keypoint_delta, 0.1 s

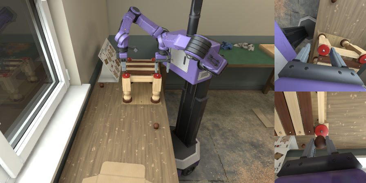R -95 597 1086, 0 100 0, 13 0 -99, 37. L 164 596 1043, 0 100 -1, -100 0 -3, 66. Base. Camera 897, 0 60 80, 100 0 0

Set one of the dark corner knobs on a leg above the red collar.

R511500495492500484512500517 L500500500 B500500500
